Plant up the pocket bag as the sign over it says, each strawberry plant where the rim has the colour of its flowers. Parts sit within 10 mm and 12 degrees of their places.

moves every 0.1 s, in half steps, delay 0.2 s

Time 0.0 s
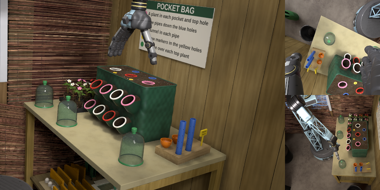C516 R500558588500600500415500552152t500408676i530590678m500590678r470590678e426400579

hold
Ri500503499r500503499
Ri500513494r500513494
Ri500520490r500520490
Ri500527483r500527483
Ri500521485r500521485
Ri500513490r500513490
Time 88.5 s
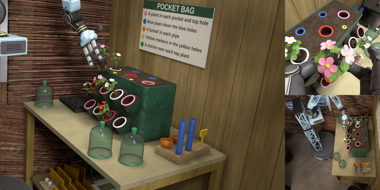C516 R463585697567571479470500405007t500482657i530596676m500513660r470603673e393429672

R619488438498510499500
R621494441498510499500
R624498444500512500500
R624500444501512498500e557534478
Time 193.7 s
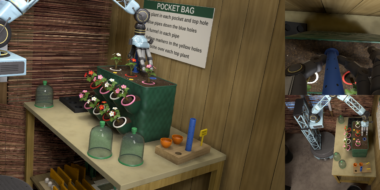C516 R505594723501600499561499421020t500476674i530596676m500519677r470608670e404472706

Rm500499500
Rt500499500m500500499
Rm500500499
Rt500497500m500502500
Rt500496500m500503500
Rm500503500
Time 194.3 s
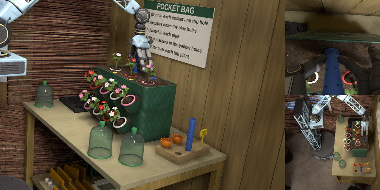C516 R505594723501600499561499421025t500473674i530597676m500522677r470608670e404472706

Ri500506496m500503500r500504497
R497506501t500499501i500514492m500504501r500509493
R497492501i500516490m500504501r500509493
R499474502i500516489r500511491
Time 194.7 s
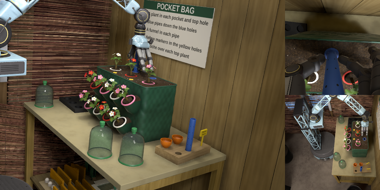C516 R505594723501600499561499421032t500470674i530600674m500525677r470610669e404471706

R500446500i500513490r500509493
R500422500i500511492m500501500r500507494
R500408500
R501408503i500503497
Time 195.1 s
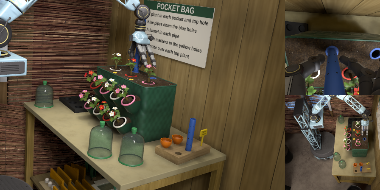C516 R505587723501600499561499421036t500469675i530619661m500528678r470623659e402470705

R502412501r500503497
R500420500i500503497
R500438500i500503497
R499460502
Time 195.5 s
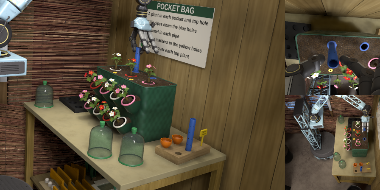C516 R505569723501600499561498421036t500469675i530621661m500529678r470621660e397464701

R500482500
Ri500503497
hold
Ri500505496m500499500r500503497
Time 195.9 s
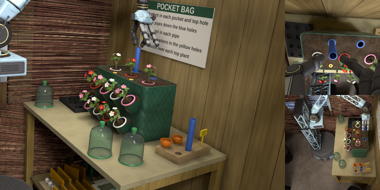C516 R505561723501600499561498421036t500469675i530620661m500529678r470622660e395462699

Rt500504500m500495500
hold
Rm500495500
Rt500504500m500495500
Rm500495500
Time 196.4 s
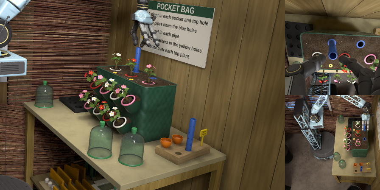C516 R505561723500600499561499421030t500472675i530622659m500525678r470621660e395462699

Rt500503501m500495500
Rt500503501m500495500
Rt500504500m500495500
Rt500505500m500495500
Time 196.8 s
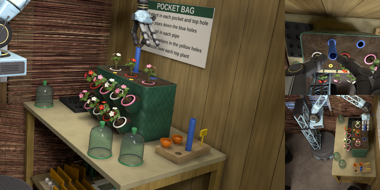C516 R505561723500600499561499421022t500475675i530623659m500520678r470621660e395462700

Rt500505500m500495500
Rt500505500m500495500
Rt500505500m500495500
Rt500505500m500495500
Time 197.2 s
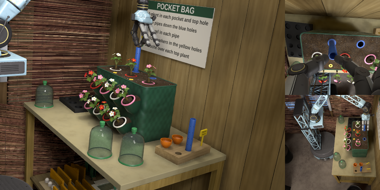C516 R505561723500600499561499421012t500479676i530623659m500514678r470621660e395462700

Rt500505500m500496500
Rt500505500
Rt500505500
Rt500501499m500498499
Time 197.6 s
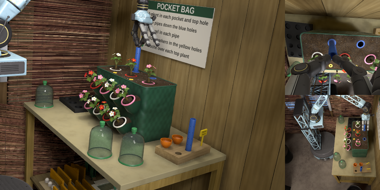C516 R505561723500600499561499421000t500485676i530623659m500508678r470621660e395462700

Rt500506497i500500499m500489495r500502498
Rt500503499i500495504m500494498r500497502
Rt500503499i500495504r500497502
Rr500499501
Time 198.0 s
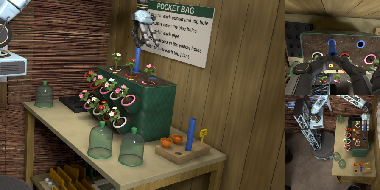C516 R505561723500600499561499421000t500488676i530621661m500507678r470620661e395462700

R500510500
R500522500t500502499r500503497
R500532500
R501540498t500505498m500490495r500501499e504512514
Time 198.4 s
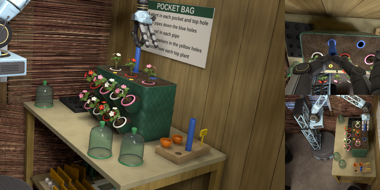C516 R505563723500600499561499421000t500488676i530614666m500507678r470616665e396462700

R501554498t500513494i500503498m500477488r500495503
R500564500t500519491i500501500m500466479r500492505
R501566498t500519492i500498501m500464479r500492505
R503564499t500518492i500496503r500492505
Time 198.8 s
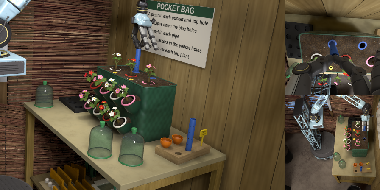C516 R505566723501600499561499421000t500491673i530614666m500508678r470613666e396463701

R503566499i500493505m500465479r500492505
R500568500i500493504r500492505
R501568498i500498501r500491504
R501568496i500499501r500494503
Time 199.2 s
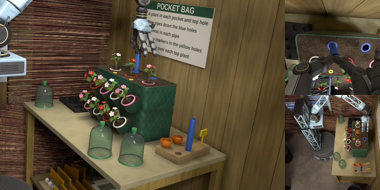C516 R505573723501600499561499421000t500492672i530609670m500508678r470603672e398465702

R503566497i500495502r500495502
R502566494t500517492i500496502
R504564495t500516492m500466479
R503560492i500496502m500467480
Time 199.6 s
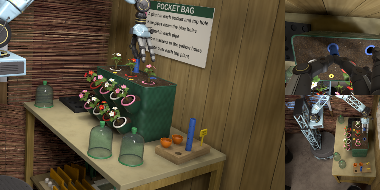C516 R504581724501600500561499421000t500492672i530603673m500508678r470596676e399467704

R505548493t500515492m500468480
Ri500496502m500469480
Rt500514492i500497501m500470481
Rt500514492i500497501m500471481
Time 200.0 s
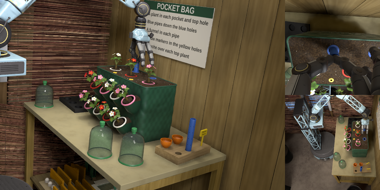C516 R504586724500600500561500421000t500491672i530599675m500507677r470595676e401469705

R502530494t500514492i500497501m500472482
R502534494t500513493i500498501m500473483
R501540496m500474483
R501544496t500512494m500475484
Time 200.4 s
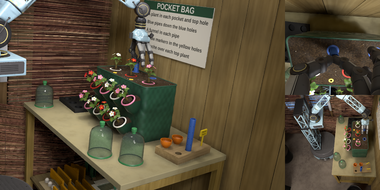C516 R504586724500600500561500421000t500490670i530596676m500506675r470595676e401469705

R503546497
hold
Rt500511495
Rm500476486
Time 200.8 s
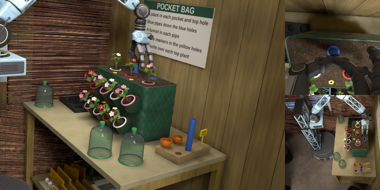C516 R504588724501600500561499421000t500490668i530595676m500506674r470595676e402470705

Rt500511496m500476486
hold
hold
hold
hold
hold
hold
hold
hold
hold
hold
hold
hold
hold
hold
hold
hold
hold
Rm500476487
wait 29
R501518496t500506497m500483489
R501500496t500483507i500523486m500521507r500524486
R501472496t500481508
R501446496t500480507m500524507r500520487
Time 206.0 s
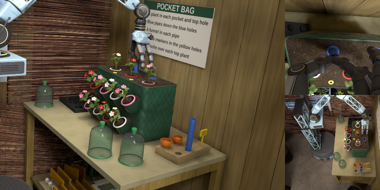C516 R505588724500600499561499421000t500488668i530596676m500505673r470596676e402470705

R512438483499502497500t500486503i500513490m500523504r500512490
R525456471t500491501m500513500
R546478446500504500500t500492500m500508499
R566488421500506500500
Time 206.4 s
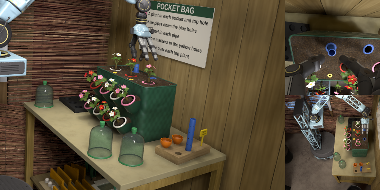C516 R506579722501600499560498420039t500468675i530621660m500531680r470622659e399467703

R579498403501508498500t500497500m500502499
R581508397501510496500m500500499
R578518392501512496500t500501500
R575524389501512496500m500499500
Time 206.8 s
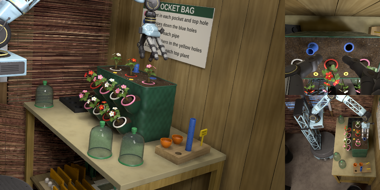C516 R519577705501600499557498418050t500462675i530624657m500536679r470625657e407469698

R573528390502512494500t500501501
R568530390502512494500m500499500
R566532390502512494500e557538459
R566534390502514494500t500501500e556542456
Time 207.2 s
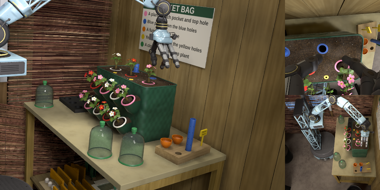C516 R534581683504600500550498413049t500463675i530624657m500535679r470625657e420476689

R564536389502514494500m500499500e555546452
R562538390502514494500t500501500
R564542391502514494500
R562548395502514494500
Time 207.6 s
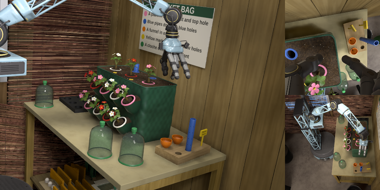C516 R547588660506600501541498409048t500463676i530624657m500534678r470625657e432485680

R561554394502514494500
R558556395502514494500
R557560397504514495500
R555562403504512495500
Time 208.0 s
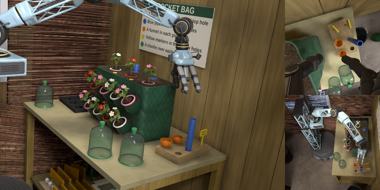C516 R559598638509600501532498405047t500464676i530624657m500534678r470625657e443497667

R549558414502510494500
R540548429502510494500
R528532450502508494500
R518520468
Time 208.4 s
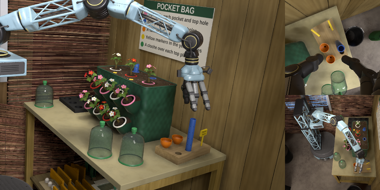C516 R570610619511599502524500403047t500464676i530624657m500534678r470625657e453514651

R509508486
hold
hold
R499500502
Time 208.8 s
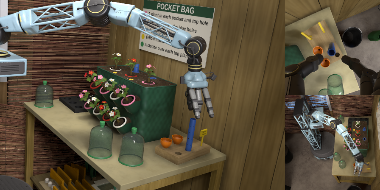C516 R573614613513599503521500402047t500464676i530624657m500534678r470625657e456522645

hold
hold
R499510502
R501522503
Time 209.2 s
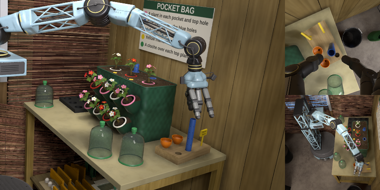C516 R573614613513599503521500402047t500464676i530624657m500534678r470625657e456521645

R503542503
R503550503500502500500t500502500m500498500
R503548503m500496499r500499501
R504538501t500506499i500496503m500490498r500496503
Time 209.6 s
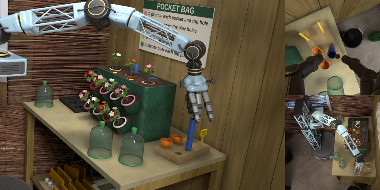C516 R574620613513599503521500402046t500464676i530624657m500534678r470625657e456524645

R502528501t500502500i500501499m500497500r500500501
R500522500t500503500i500501499m500497500
R499510502t500508498i500497503m500489497r500496503
R500504500t500501500i500501499m500501500r500501500
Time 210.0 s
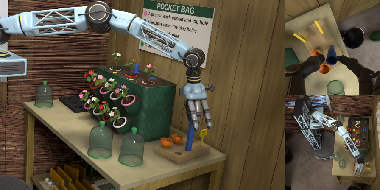C516 R574627614513599503521500402037t500468675i530623658m500528678r470624658e458529644

hold
Rt500499501m500502502
R500498500t500503501m500497501
hold
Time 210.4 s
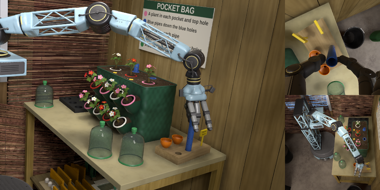C516 R574629614513599503521500402033t500470675i530624658m500527677r470624657e458530644

Rt500504500m500495500
Rt500505500m500495500
Rt500505500m500495500
Rt500504499i500499501m500493498r500499501
